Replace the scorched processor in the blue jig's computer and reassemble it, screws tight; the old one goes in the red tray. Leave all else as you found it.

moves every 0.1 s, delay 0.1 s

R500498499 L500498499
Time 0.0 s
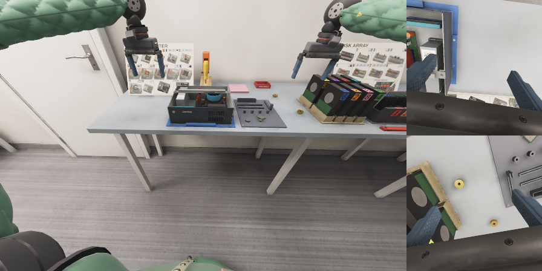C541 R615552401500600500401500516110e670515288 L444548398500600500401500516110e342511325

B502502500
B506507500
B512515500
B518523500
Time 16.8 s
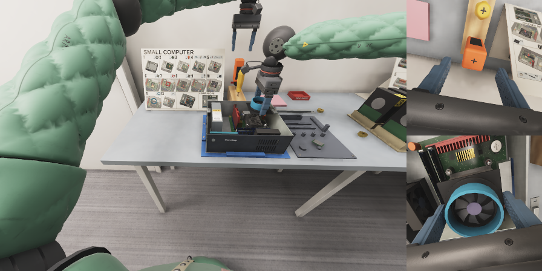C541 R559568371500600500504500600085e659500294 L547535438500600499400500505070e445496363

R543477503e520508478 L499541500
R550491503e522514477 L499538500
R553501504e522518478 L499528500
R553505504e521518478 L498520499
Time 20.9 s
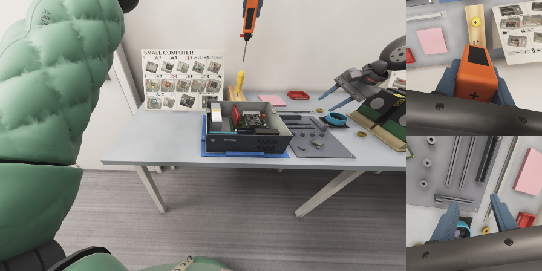C541 R622568372475589538450455574038e690533240 L548501428500600500410500544042e450483356

R439481484517468518485 L506501470500540500500e497508504
R439480482515468520500 L507504467500540499500e495509505
R441481481512469520489 L506506467500539499500e495510506
R442481481510470521500 L506508466500540500500e497512507
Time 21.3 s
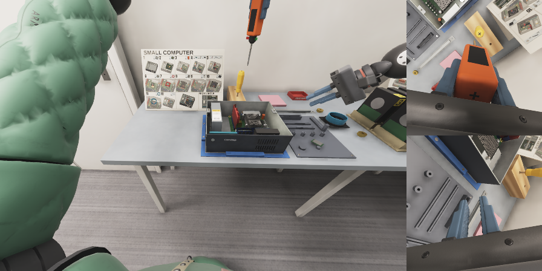C541 R597561366438570536440428536007e691538236 L551503416500600500448500586042e444484357

R449482483508473520495 L506508466500540500500e499513508
R463486487505480516500 L507507466500540500500e500514508
R476490491502487510500 L507506466500540500500e502514507
R488494494501493505500 L507507465500541500500e503514507
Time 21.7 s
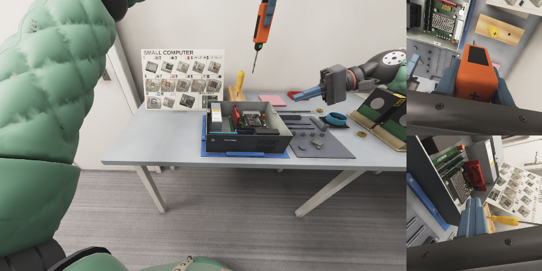C541 R580556360415550518451413509000e691540242 L554507402500600500503500600042e440487359

L507507465500541499500e502505503
R498498499 L507506466500540499500e503499500
L506505466500539500500e503503501
L506507467500539500500e507512506
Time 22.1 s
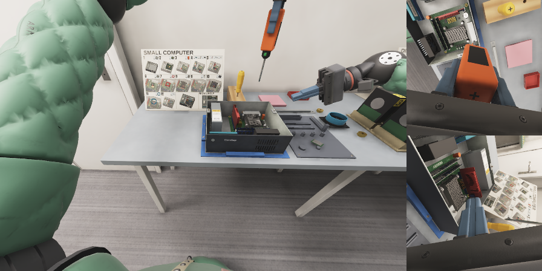C541 R578555360413547514453412507000e690540244 L558511388501600500558500582042e438488360

L506508468500539500500e508517509
L506509470500540500500e509518509
L506510471500540500500e507509504
L505511474500539500500e506502501
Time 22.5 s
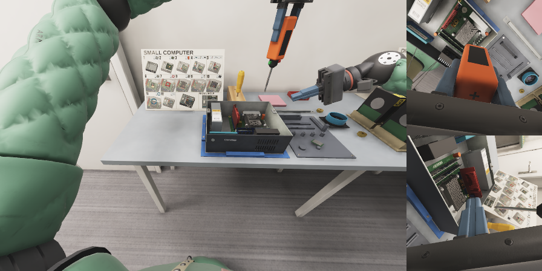C541 R578555360413547514454412507000e690540244 L561516375500600500595500532042e438493362

L504512475500539499500e506507504
L503519476500531500500e507517508
L504528477500522500500e507522510
L504535482500511500500e506523510
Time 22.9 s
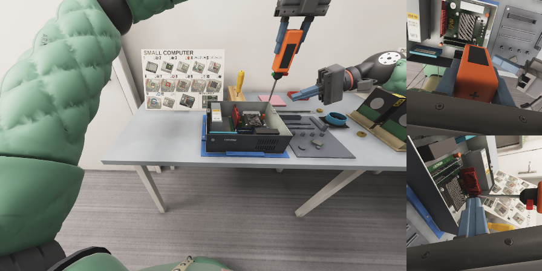C541 R578555360413547514453412507000e690540245 L563525365500600500599500487042e439496364

L502537488e504522510
L499531493e503519508
L499518497e503512505
L499507499
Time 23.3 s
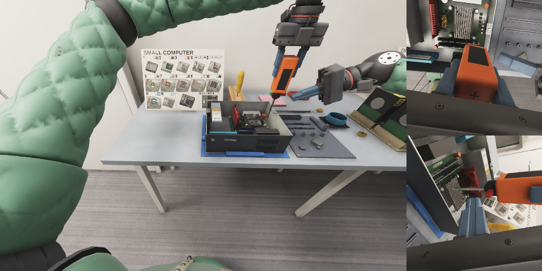C541 R578555360413547514453412507000e690540244 L564538362500600500599500484042e439502366

hold
hold
hold
R493499500
R487499501
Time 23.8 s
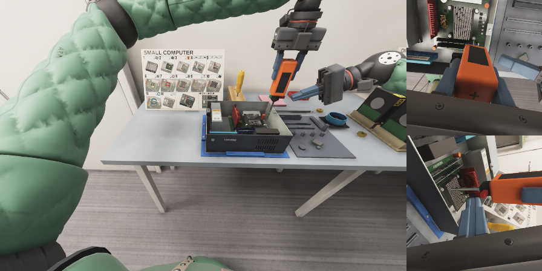C541 R578555360413547514454412507000e690540244 L564539362500600500599500484042e439503367

R484498501499500500500
R485498501
R488498501
R491498500
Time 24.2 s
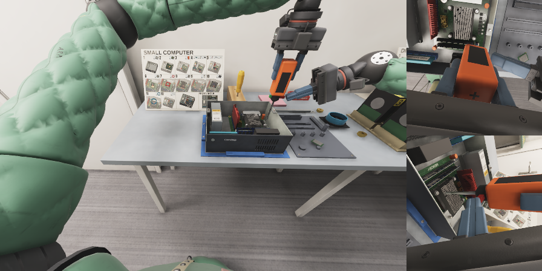C541 R573555361413547514454412508000e690539248 L564539362500600500599500484042e439503367

R499498498
R510499497 L499498498
R524498495 L498502499
R532498494e504506482 L498506499
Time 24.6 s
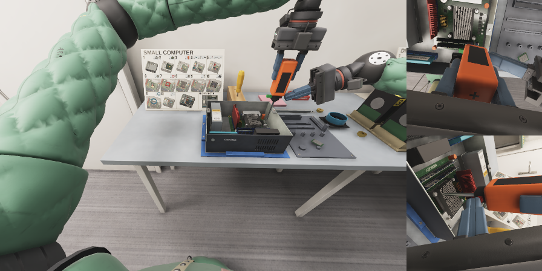C541 R573555360413547514454412508000e690539248 L564539362500600500599500484042e439503367

R529498495e503504485 L498508499
R519498497 L498507499
R508499498
hold
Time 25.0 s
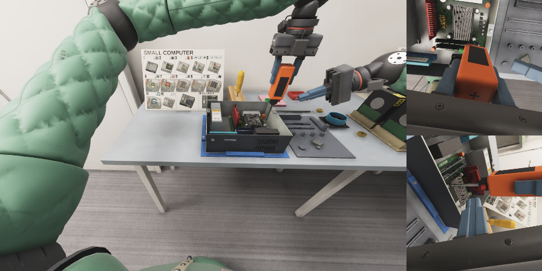C541 R585555359413547514454412508000e691542240 L563543362500600500599500484042e438505368

hold
hold
R502499499500499496510 L499499499
R507501500499499491517 L500501500
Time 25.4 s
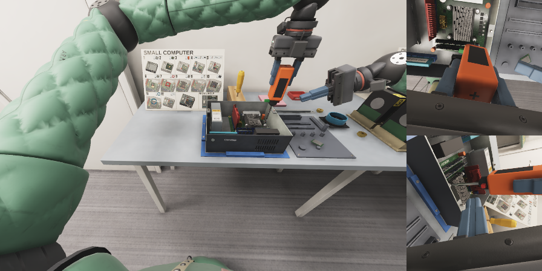C541 R585555359414549513452413508001e691542240 L563544362500600500599500484042e438505368

R515504501498498483500 L499504500
R522507502497497475516 L499505499
R529508502497497469500e493478521 L499506499
R534508503496497465516 L499505499
